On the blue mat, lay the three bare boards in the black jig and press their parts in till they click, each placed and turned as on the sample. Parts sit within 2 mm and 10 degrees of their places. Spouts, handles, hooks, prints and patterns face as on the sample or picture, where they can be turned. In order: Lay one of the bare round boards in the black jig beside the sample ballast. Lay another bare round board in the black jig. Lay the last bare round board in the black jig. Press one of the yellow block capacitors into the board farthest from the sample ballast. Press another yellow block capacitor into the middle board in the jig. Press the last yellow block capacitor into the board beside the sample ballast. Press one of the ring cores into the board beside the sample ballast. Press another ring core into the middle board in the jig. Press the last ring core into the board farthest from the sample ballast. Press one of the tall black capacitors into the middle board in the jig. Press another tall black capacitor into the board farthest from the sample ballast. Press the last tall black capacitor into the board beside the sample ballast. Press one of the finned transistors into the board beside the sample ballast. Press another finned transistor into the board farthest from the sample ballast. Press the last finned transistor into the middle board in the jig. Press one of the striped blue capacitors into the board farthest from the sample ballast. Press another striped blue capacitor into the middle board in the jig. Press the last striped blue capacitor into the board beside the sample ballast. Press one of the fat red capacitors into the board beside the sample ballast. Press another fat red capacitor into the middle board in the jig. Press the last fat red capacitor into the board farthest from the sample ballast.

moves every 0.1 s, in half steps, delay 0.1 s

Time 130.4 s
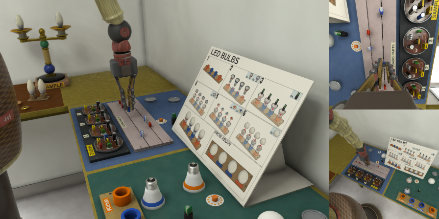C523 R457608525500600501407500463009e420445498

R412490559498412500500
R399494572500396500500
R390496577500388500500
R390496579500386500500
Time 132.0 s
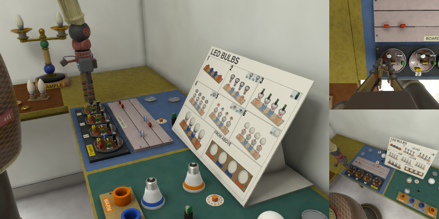C523 R414612557500600500538500408009e393446523

hold
R500502498
R500508498500498500500
R498510498
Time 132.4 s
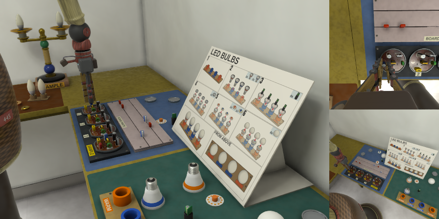C523 R414613557500600500538500408009e393446523

R498508498
R498506498
R498508498
R498508498
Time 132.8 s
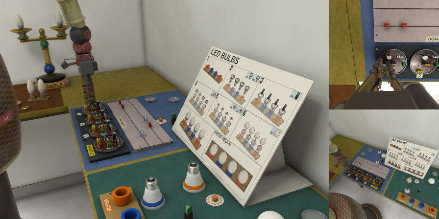C523 R414615557500600500539500408009e394448523

R498510498
hold
hold
R498502498500500500510
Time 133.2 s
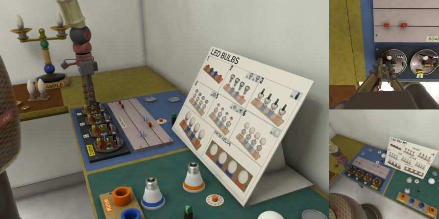C523 R415615557500600500539500408009e394449524

R498496498500500500505
hold
hold
hold
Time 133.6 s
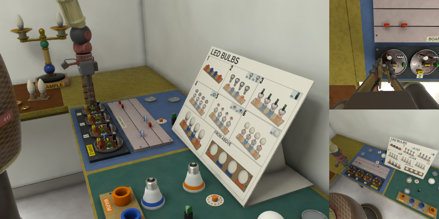C523 R415616557499600499539500408013e394449524

R498494498
hold
hold
hold
R498486498
